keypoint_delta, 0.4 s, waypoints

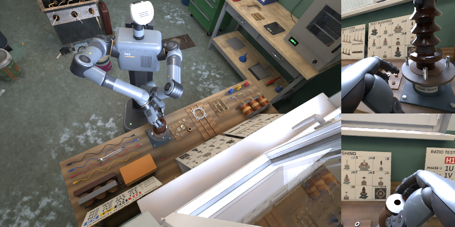R 70 1071 504, 56 83 4, 18 -7 -98, 39, tips 18 17 124, 26 72 124, 6 71 124, -14 43 56. L 55 1241 641, -6 85 -52, -87 21 44, 71, tips 16 13 122, 29 -105 124, 6 -44 75, -13 -40 67. Base. Camera 1344, 11 88 46, 99 -12 0

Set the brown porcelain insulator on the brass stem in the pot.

R499502500503498488498501515t506540487i498480495m499484495r500500500 L499500501505498497498500502t500500500i500500501m500500500r500500499 B500500500
